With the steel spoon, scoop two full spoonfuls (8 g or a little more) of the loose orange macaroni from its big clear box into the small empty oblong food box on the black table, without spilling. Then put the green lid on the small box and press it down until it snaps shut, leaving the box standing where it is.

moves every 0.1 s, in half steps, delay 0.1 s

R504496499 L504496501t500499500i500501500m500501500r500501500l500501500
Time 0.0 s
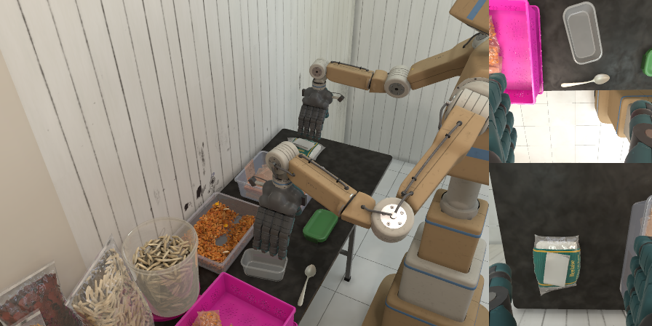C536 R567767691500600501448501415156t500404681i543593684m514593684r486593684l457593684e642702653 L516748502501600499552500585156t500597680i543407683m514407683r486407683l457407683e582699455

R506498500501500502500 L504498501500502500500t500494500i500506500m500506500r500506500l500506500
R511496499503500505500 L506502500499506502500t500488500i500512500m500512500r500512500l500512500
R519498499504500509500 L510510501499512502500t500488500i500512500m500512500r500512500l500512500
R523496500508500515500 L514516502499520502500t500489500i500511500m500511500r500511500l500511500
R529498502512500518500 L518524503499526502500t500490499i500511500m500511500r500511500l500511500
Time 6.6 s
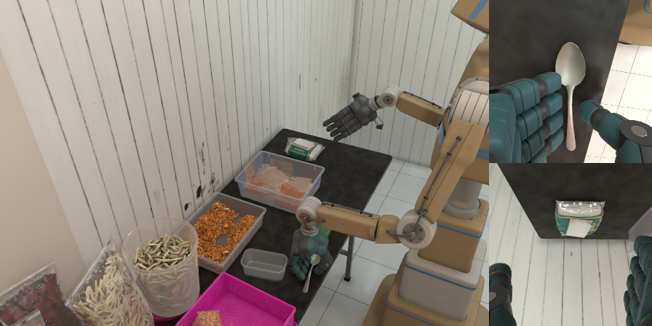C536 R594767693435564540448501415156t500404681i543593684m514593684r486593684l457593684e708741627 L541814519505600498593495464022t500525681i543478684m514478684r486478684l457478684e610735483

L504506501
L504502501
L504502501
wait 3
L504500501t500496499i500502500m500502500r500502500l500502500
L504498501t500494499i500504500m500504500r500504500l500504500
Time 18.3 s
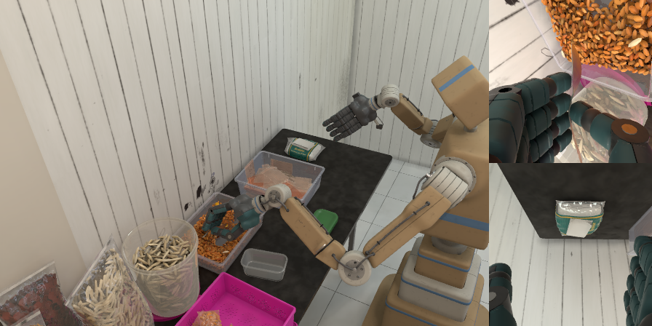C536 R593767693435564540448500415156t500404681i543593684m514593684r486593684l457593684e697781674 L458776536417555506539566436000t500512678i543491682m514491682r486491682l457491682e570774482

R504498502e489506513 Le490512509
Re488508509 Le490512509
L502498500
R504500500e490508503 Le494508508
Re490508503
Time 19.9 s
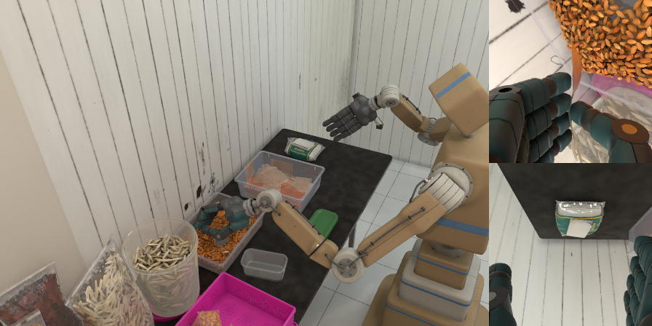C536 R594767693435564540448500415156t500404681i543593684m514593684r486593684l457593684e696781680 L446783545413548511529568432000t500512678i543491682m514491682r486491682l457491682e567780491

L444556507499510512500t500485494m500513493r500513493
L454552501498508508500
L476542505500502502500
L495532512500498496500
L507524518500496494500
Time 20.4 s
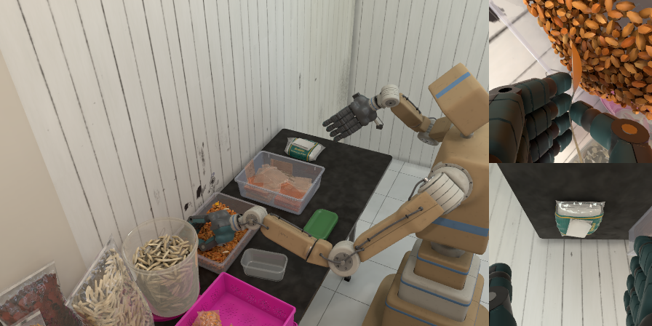C536 R594767693435564540448500415156t500404681i543593684m514593684r486593684l457593684e696781680 L434797547411543515521568430000t500512679i543491682m514491682r486491682l457491682e566781499

L509522517498494492500
L509522519498494492500
L509518521500496492500
L509516521502498498500
L510508525506502504500
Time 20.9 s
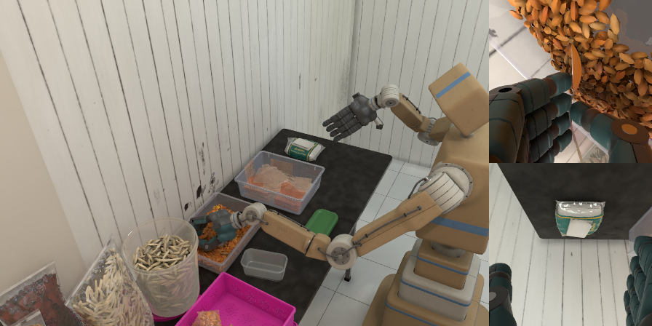C536 R594767693435564540448500415156t500404681i543593684m514593684r486593684l457593684e696781680 L436804553413549511528566430000t500512679i543491682m514491682r486491682l457491682e566781506

L510506527508506506500
L508502530509508510500
L508502532509508510500
L510500531509508510500
L510500531509508510500
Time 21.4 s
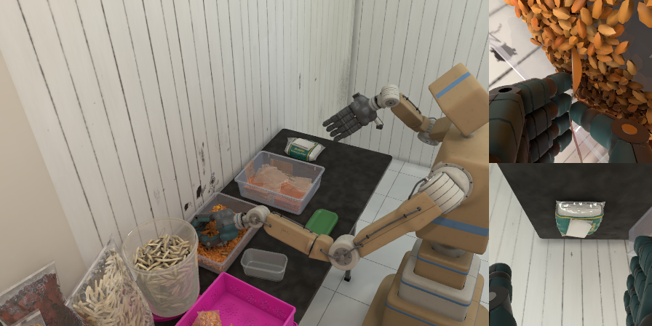C536 R594767693435564540448500415156t500404681i543593684m514593684r486593684l457593684e696781680 L437806561411542519520573434000t500512679i543491682m514491682r486491682l457491682e569784509

L508502532509508510500t500479489m500509497r500509497
R502496500 L506500530512506505500
L506496528514504501500
L504490528518504497500
L503490524520502495500
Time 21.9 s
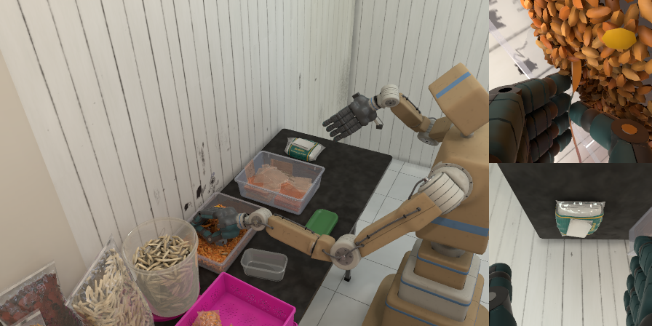C536 R594767693435564540448500415156t500404681i543593684m514593684r486593684l457593684e696781680 L438807570411535528513580441000t500511678i543490683m514490683r486490683l457490683e571786511

L503488516526502494500
L504486508530504494500
L506484498532506498500
L506482494532506502500
L506476492528504506500
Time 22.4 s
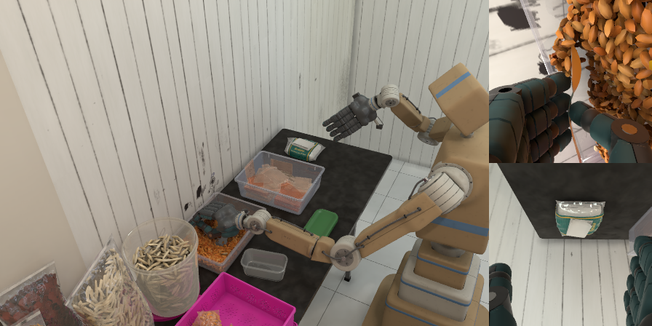C536 R594767693435564540448500415156t500404681i543593684m514593684r486593684l457593684e696781680 L439804573413529540514592464000t500511678i543490683m514490683r486490683l457490683e570786509

L508464494527500510500
L510454493523498511500
L512448491519496511500
L511444489515494511500
L515448487515492511500
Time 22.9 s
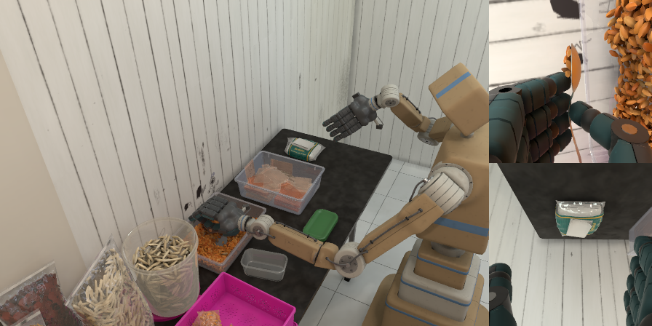C536 R594767693435564540448500415156t500404681i543593684m514593684r486593684l457593684e696781680 L441793571411512543506599485000t500511678i543490683m514490683r486490683l457490683e573788504

L517446487515492511500
L517452485515492511500
L513462485511492509500
L511472489508494508500
L508482494
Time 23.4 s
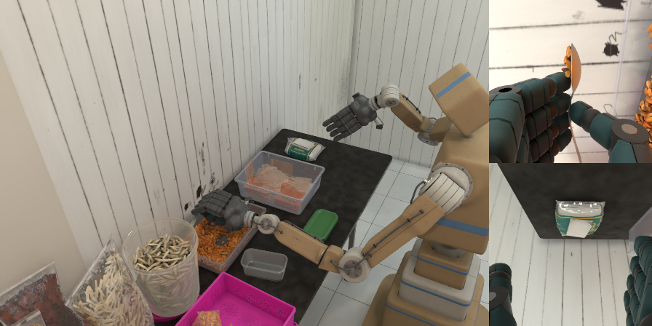C536 R594767693435564540448500415156t500404681i543593684m514593684r486593684l457593684e696781680 L444782568407499537498600497000t500511678i543490683m514490683r486490683l457490683e576791501

hold
hold
hold
hold
hold
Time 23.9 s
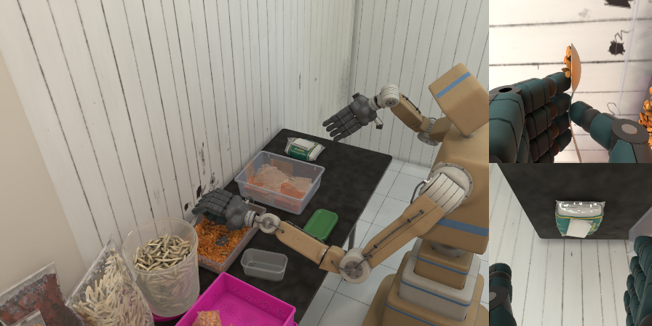C536 R594767693435564540448500415156t500404681i543593684m514593684r486593684l457593684e696781680 L444781567407498537497600498000t500511678i543490683m514490683r486490683l457490683e576792500

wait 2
L507494488
L517494475500502500500
L527494456500506502500
L537494442500508502500
L538492434500508500500
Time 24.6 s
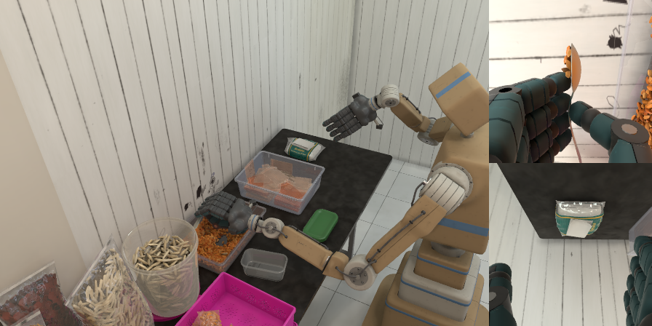C536 R594767693435564540448500415156t500404681i543593684m514593684r486593684l457593684e696781680 L448780561408497539496600498000t500511678i543490683m514490683r486490683l457490683e579793494

L540492434500508500500
L542494435500506500500
L544496435500506500500
L548496439500502502500
L553500443
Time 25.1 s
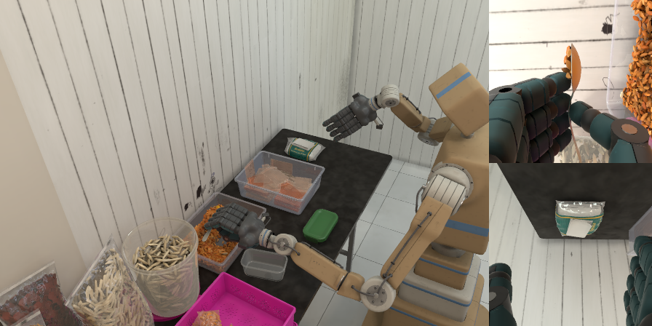C536 R594767693435564540448500415156t500404681i543593684m514593684r486593684l457593684e696781680 L460779543411498545497600498000t500511678i543490683m514490683r486490683l457490683e587790470

L555502447498496500500
L555502447498494500500
L555502445498494500500
L555502445498494500500
L555502445498494500500
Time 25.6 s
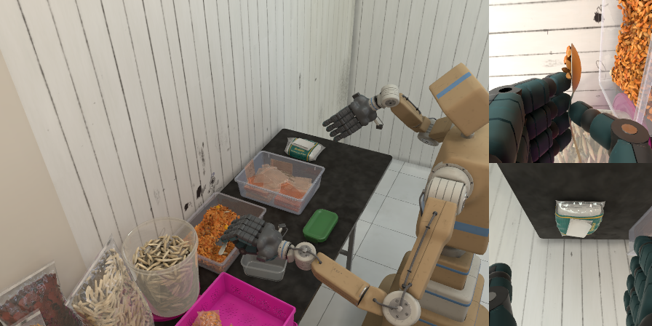C536 R593767693435564540448500415156t500404681i543593684m514593684r486593684l457593684e696781680 L474780528409499541497600496000t500511678i543490683m514490683r486490683l457490683e598784451

L557504445498494500500
L555502445498494500500
L555502447498494500500
L551502449496496500500
L545504453494496498500
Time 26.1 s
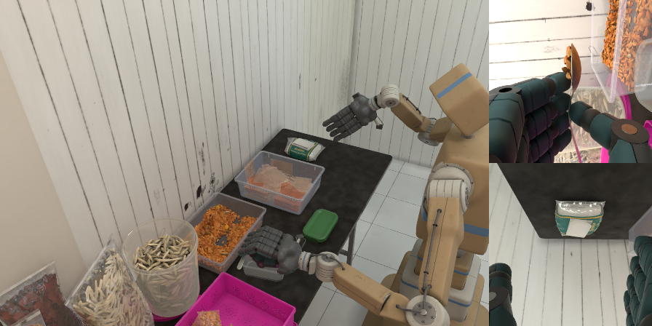C536 R593767693435564540448500415156t500404681i543593684m514593684r486593684l457593684e695781680 L489782514407501537498600494000t500511678i543490683m514490683r486490683l457490683e609770434

L532510464486496495500
L518516473480494493500
L507516482473494492500
L503514488471496488500
L504510492471496486500
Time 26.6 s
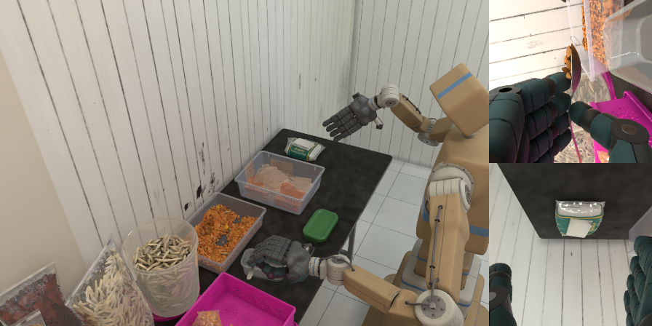C536 R593767693435564540448500415156t500404681i543593684m514593684r486593684l457593684e695782680 L495787506406513532505597476000t500511678i543490683m514490683r486490683l457490683e611756427

L504508494471494488500
L504508498469492488500
L504508500471492486500
L504506504471490486500
L502506506471488486500
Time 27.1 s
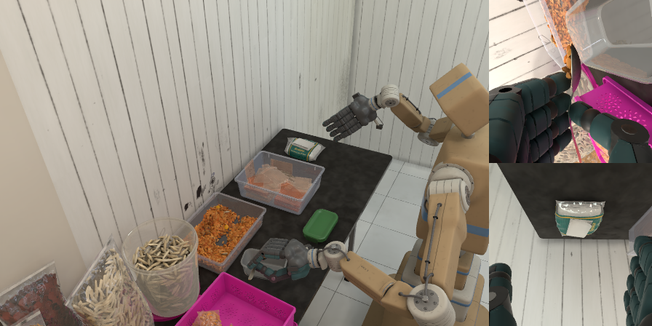C536 R593767693435564540448500415156t500404681i543593684m514593684r486593684l457593684e695781680 L495791505408532520520586452000t500511678i543490683m514490683r486490683l457490683e605751427

L503506510473488486500
L503504512473490486500
L503500512473488486500
L503498512473486488500
L503496514473484488500
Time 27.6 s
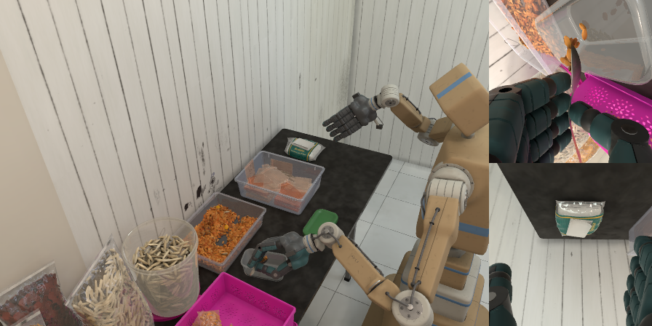C536 R593767693435564540448500415156t500404681i543593684m514593684r486593684l457593684e695781680 L495793508412547499537567436000t500511678i543490683m514490683r486490683l457490683e600769438

L501496512473484488500
L501494512475482487500
L501494510477480489500
L501492512477478489500
L501494510477478487500
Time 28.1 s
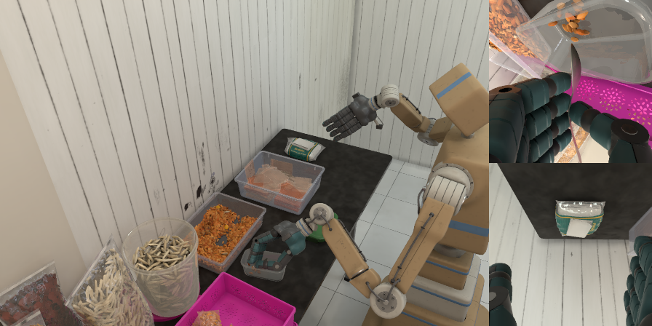C536 R593767693435564540448500415156t500404681i543593684m514593684r486593684l457593684e695781680 L495794511420555474554546430000t500511678i543490683m514490683r486490683l457490683e593791465

L501492510479478489500
L500494508479480491500
L500494506484484493500
L500494504490488495500
hold
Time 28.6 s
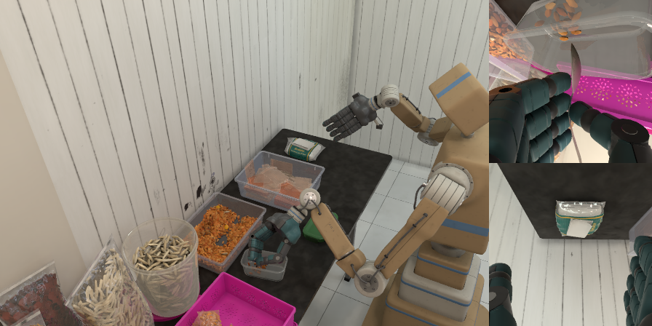C536 R594767693435564540448500415156t500404681i543593684m514593684r486593684l457593684e695781680 L495793513432556453569527433000t500511678i543490683m514490683r486490683l457490683e587799492

hold
L502498496
hold
hold
hold
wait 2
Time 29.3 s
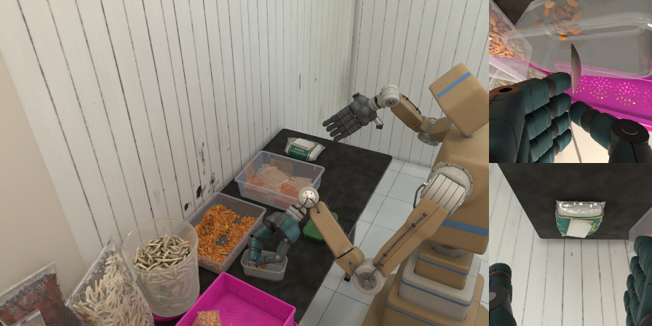C536 R594767693435564540448500415156t500404681i543593684m514593684r486593684l457593684e696781680 L495793513433556451571526434000t500511678i543490683m514490683r486490683l457490683e587799495

L500498498
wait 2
L502496498
L502490496502502500500
L504480494506506502500
L504464492512510505500
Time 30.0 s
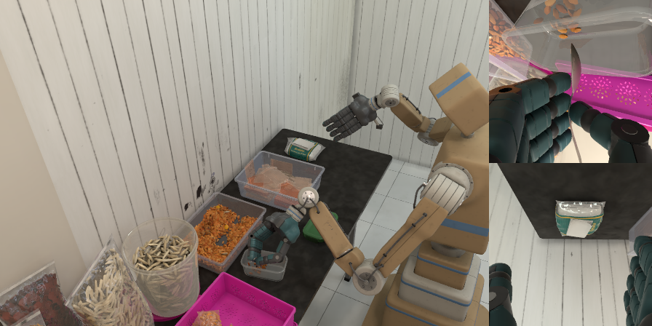C536 R594767693435564540448500415156t500404681i543593684m514593684r486593684l457593684e696781680 L495792513433557452570527434000t500511678i543490683m514490683r486490683l457490683e586798494

L503448490519514509500
L499440490523518511500
L496440494525520511500
L483454513520518507500
L462472538516516505500
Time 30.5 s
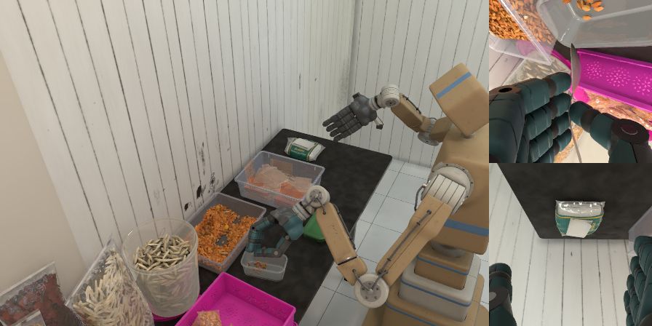C536 R594767693435564540448500415156t500404681i543593684m514593684r486593684l457593684e696781680 L494779512422557473557545431000t500511678i543490683m514490683r486490683l457490683e581785470

L443486559514514505500
L436492568514514503500
L436494570512512503500
L436494570512512505500
L436494570512514505500
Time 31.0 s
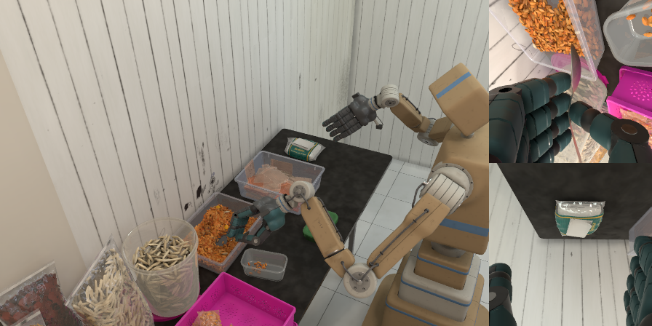C536 R593767693435564540448500415156t500404681i543593684m514593684r486593684l457593684e695781680 L477777529419557490547555431000t500511678i543490683m514490683r486490683l457490683e574782478

L434494570512514505500
L434500568512514507500
L434508562511516509500
L433522550509520512500
L430538534505526514500
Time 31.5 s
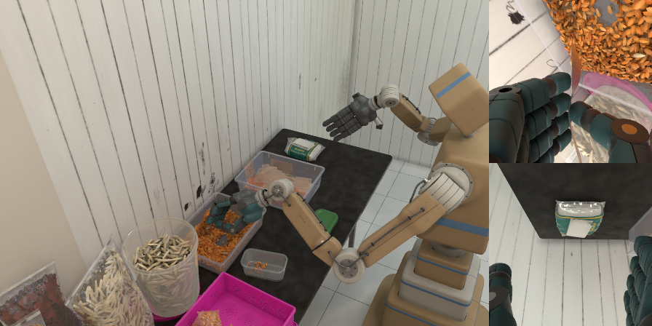C536 R594767693435564540448500415156t500404681i543593684m514593684r486593684l457593684e696781680 L458779547416553506535564432000t500511678i543490683m514490683r486490683l457490683e569782493

L431550522503528516500
L431556518503528518500
L441554520503524514500
L459544520500516508500
L479534521496508500500
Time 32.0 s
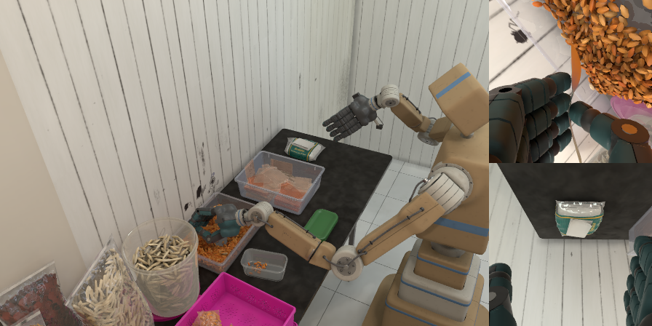C536 R593767693435564540448500415156t500404681i543593684m514593684r486593684l457593684e696781680 L440793554414543527512569428000t500511678i543490683m514490683r486490683l457490683e568782495

L499526522496498494500
L509522521495492490500
L511520521493492488500
L509518521493492490500
L509520523495492490500
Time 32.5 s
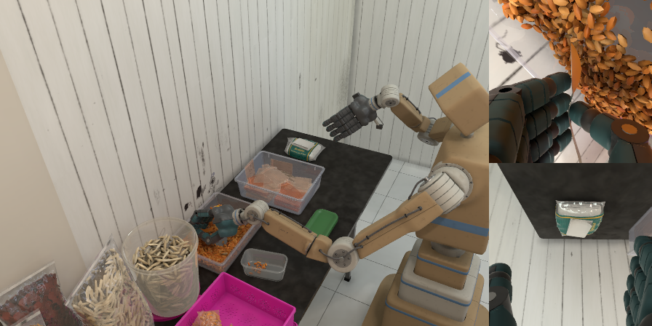C536 R594767693435564540448500415156t500404681i543593684m514593684r486593684l457593684e696781680 L439801559417550522519564425000t500511678i543490683m514490683r486490683l457490683e566781504

L509514523500496494500
L508508526506502502500
L508504528508506506500
L508502528511508509500
L506500530513510511500
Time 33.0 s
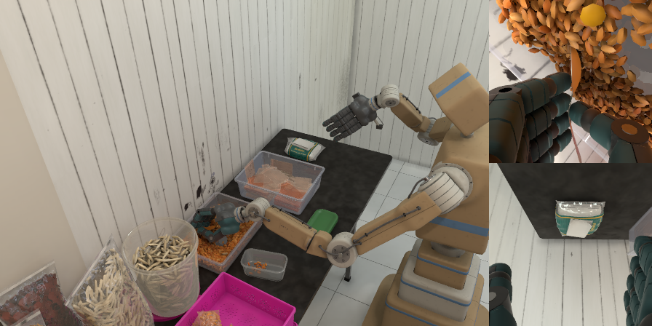C536 R594767693435564540448500415156t500404681i543593684m514593684r486593684l457593684e696781680 L441805567417550524519566427000t500511678i543490683m514490683r486490683l457490683e567782510

L506504530513512509500
L506502530513510509500
L506500530513510511500
L506498530513508509500
L504496528512508505500
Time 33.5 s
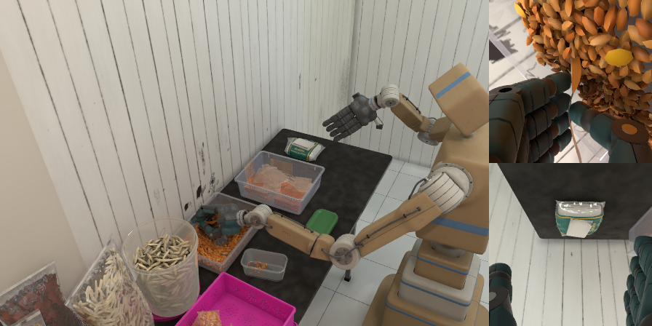C536 R594767693435564540448500415156t500404681i543593684m514593684r486593684l457593684e696781680 L442806576415538537505575435000t500511678i543490683m514490683r486490683l457490683e570786510

L502492526516506503500
L501488524520506499500
L505488516522506497500
L508484506526504494500
L508486500530504492500
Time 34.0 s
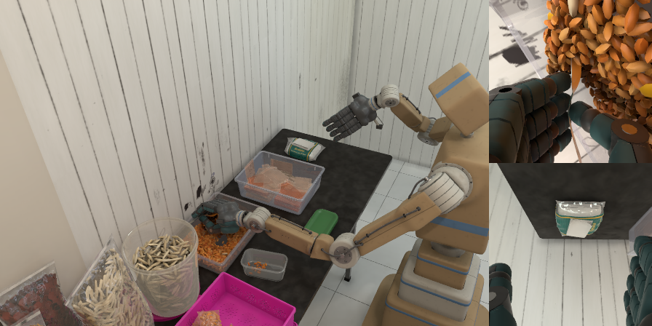C536 R593767693435564540448500415156t500404681i543593684m514593684r486593684l457593684e696781680 L442805582418531548502586449000t500511678i543490683m514490683r486490683l457490683e570785512

L504482498532506494500
L504474494530502496500
L506464492530498498500
L510456491526494502500
L513450489522488505500
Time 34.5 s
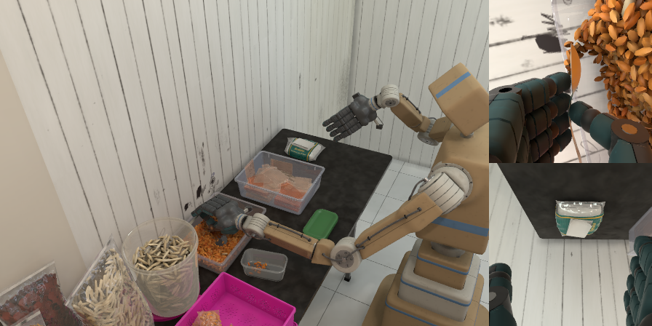C536 R594767693435564540448500415156t500404681i543593684m514593684r486593684l457593684e696781680 L442799581419519556506597475000t500511678i543490683m514490683r486490683l457490683e570786507

L514456493516490505500
L510476497508494504500
hold
L504496502
hold
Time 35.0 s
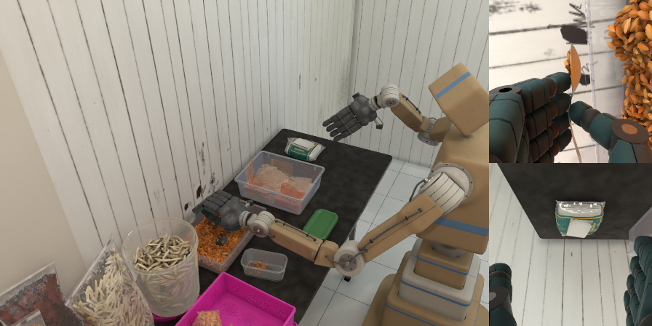C536 R594767693435564540448500415156t500404681i543593684m514593684r486593684l457593684e696781680 L444792580415512552504599484000t500511678i543490683m514490683r486490683l457490683e573788506

L504494500
hold
hold
L506494500
hold
hold
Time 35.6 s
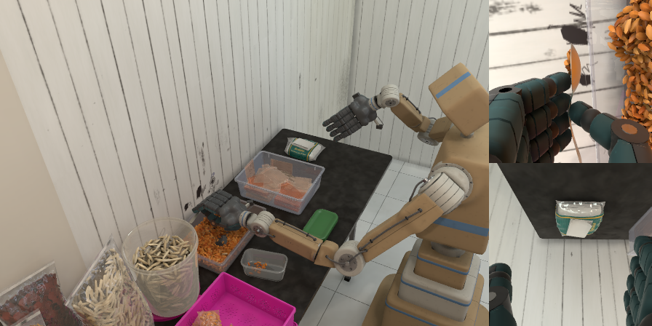C536 R594767693435564540448500415156t500404681i543593684m514593684r486593684l457593684e696781680 L444792580415512552504599484000t500511678i543490683m514490683r486490683l457490683e573789506

hold
L510480495506494504500
L517462489510486507500
L523454485513482509500
L523452483515480509500
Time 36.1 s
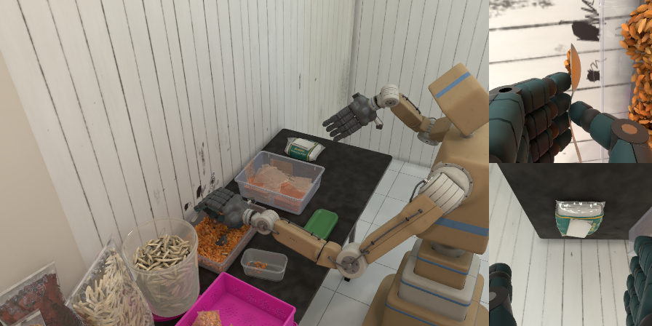C536 R594767693435564540448500415156t500404681i543593684m514593684r486593684l457593684e696781680 L446787578412507547502599489000t500511678i543490683m514490683r486490683l457490683e575791505

L519460485513484509500
L513470489510488507500
L508484492
hold
L502494498
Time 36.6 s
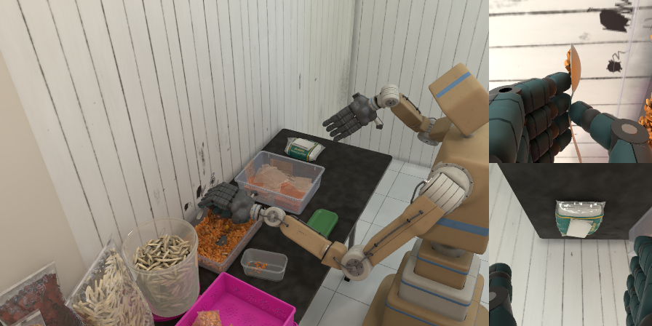C536 R594767693435564540448500415156t500404681i543593684m514593684r486593684l457593684e696781680 L449780575407498537497600498000t500511678i543490683m514490683r486490683l457490683e579794506

hold
hold
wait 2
L500498498
hold
hold
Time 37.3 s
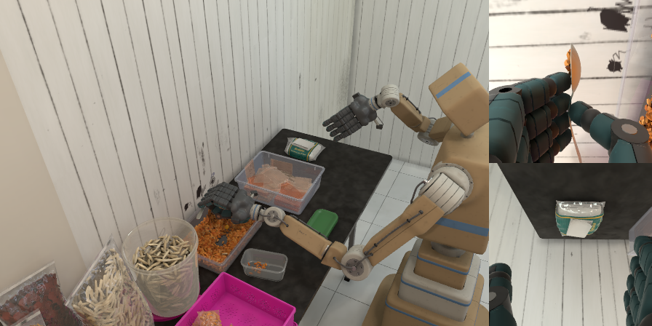C536 R594767693435564540448500415156t500404681i543593684m514593684r486593684l457593684e696781680 L449780575407498537497600498000t500511678i543490683m514490683r486490683l457490683e579794506

hold
L496504494492500500500
L487514489484502497500
L479526483476504495500
L475532479468504494500
L473538480465504492500
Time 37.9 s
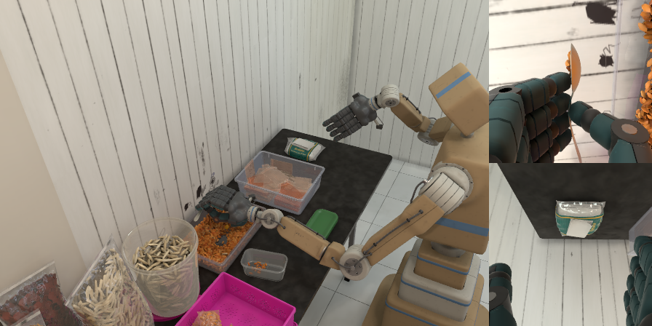C536 R594767693435564540448500415156t500404681i543593684m514593684r486593684l457593684e696781680 L446784574408504538499599487000t500511678i543490683m514490683r486490683l457490683e577792504

L473536482465504492500
L475538481465504492500
L477536483465504492500
L484534493469502492500
L492534506476500493500
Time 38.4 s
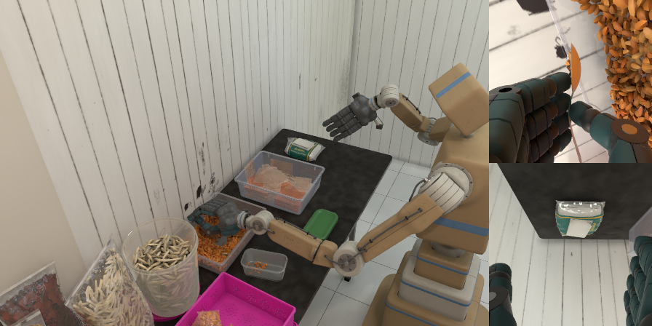C536 R594767693435564540448500415156t500404681i543593684m514593684r486593684l457593684e696781680 L438796569410523537504589455000t500511678i543490683m514490683r486490683l457490683e571787504

L501532518482500493500
L507528522484498493500
L512520525488502495500
L512512527492506494500
L512502527496508496500
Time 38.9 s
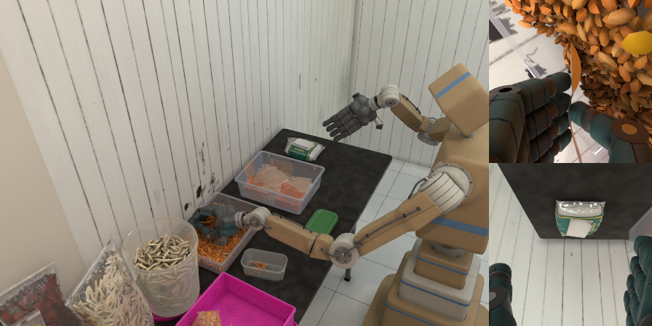C536 R594767693435564540448500415156t500404681i543593684m514593684r486593684l457593684e696781680 L438806573412535533509579440000t500511678i543490683m514490683r486490683l457490683e569785512

L516498529498510498500
L518498527500512498500
L516494527502514500500
L516492525504514504500
L515492523506514508500
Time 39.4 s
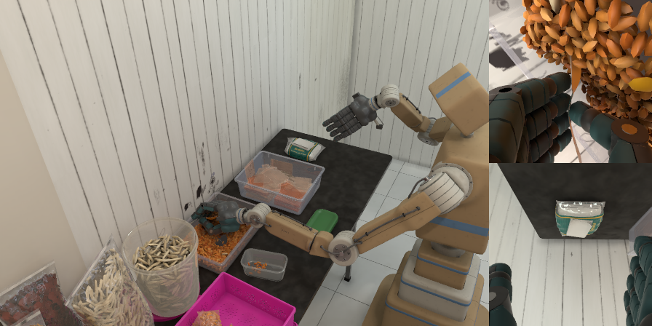C536 R594767693435564540448500415156t500404681i543593684m514593684r486593684l457593684e696781680 L442806581417537541504578438000t500511678i543490683m514490683r486490683l457490683e569785514

L515492523508514508500
L513490519512514505500
L507484512520510501500
L500482504526506496500
L500480496529500490500
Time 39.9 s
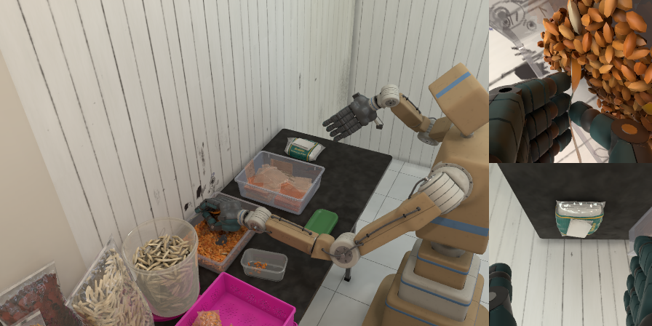C536 R594767693435564540448500415156t500404681i543593684m514593684r486593684l457593684e696781680 L444805587421528554494584447000t500511678i543490683m514490683r486490683l457490683e570786512

L502480492529494488500
L505472488531492488500
L507462488532490492500
L511454483528488498500
L513452483524486503500
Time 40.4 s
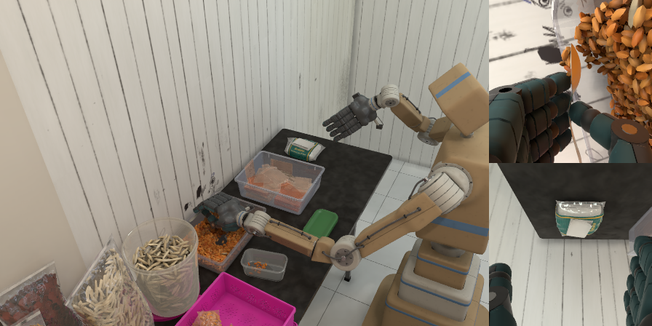C536 R594767693435564540448500415156t500404681i543593684m514593684r486593684l457593684e696781680 L444798585420519557504596473000t500511678i543490683m514490683r486490683l457490683e571786509

L515450483520484507500
L517452483517482509500
L519454479515482509500
L519456475515480509500
L517460475513482509500
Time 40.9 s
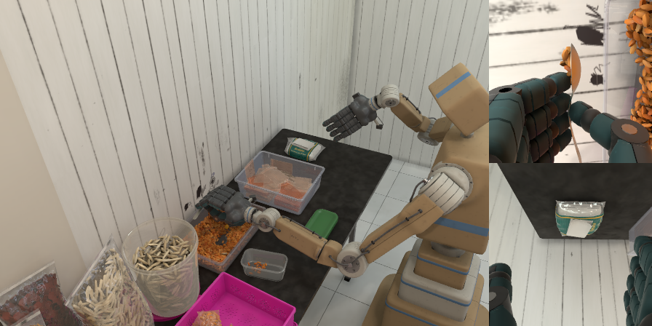C536 R594767693435564540448500415156t500404681i543593684m514593684r486593684l457593684e696781680 L447786580411505546501600491000t500511678i543490683m514490683r486490683l457490683e576792506

L513468479510486507500
L507480488506492506500
hold
hold
L502496498
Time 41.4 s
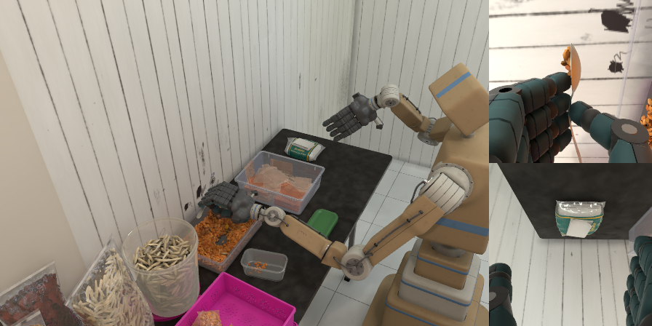C536 R594767693435564540448500415156t500404681i543593684m514593684r486593684l457593684e696781680 L449780576407497537496600498000t500511678i543490683m514490683r486490683l457490683e579794506

hold
hold
hold
hold
hold
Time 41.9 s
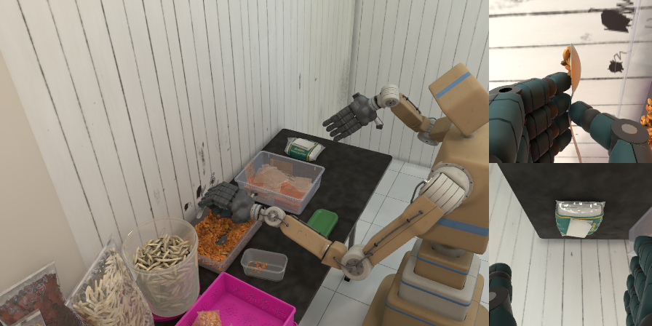C536 R594767693435564540448500415156t500404681i543593684m514593684r486593684l457593684e696781680 L449780576407497537496600498000t500511678i543490683m514490683r486490683l457490683e579794506

L505496488
L510496471500502500500
L515496449500504500500
L520492433500506500500
L522494425502506500500
